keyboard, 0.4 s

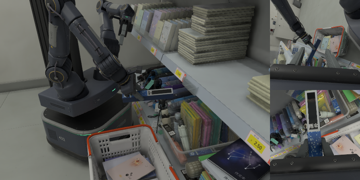R 2 481 914, 52 78 33, -1 40 -92, 34. L -83 288 1190, -13 48 -87, -27 83 49, 57. Camera 829, -2 45 89, 100 5 0

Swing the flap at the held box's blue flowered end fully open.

R> a37 r70 w56 i14 e5 l1 x4 L> a20 r3 s30 i6 e4 l5
